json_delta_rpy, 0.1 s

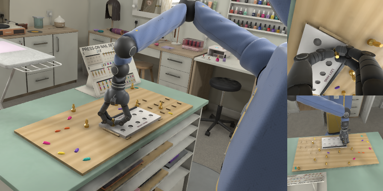R 691 -103 835, 5 2 -100, 96 29 5, 0, tips 0 -13 158, 15 10 160, -15 10 160. Base. Camera 88 861 1443, 41 -83 -37, -88 -47 9

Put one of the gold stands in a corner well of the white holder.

{"arm": {"position": {"x": -0.1, "y": 0.0, "z": -0.3}, "grip": 0.03, "thumb": {"thumb_x": 0.0, "thumb_y": -4.0, "thumb_z": 1.0}, "index": {"index_x": 0.0, "index_y": 4.8, "index_z": 0.3}, "middle": {"middle_x": 0.0, "middle_y": 4.8, "middle_z": 0.3}}}
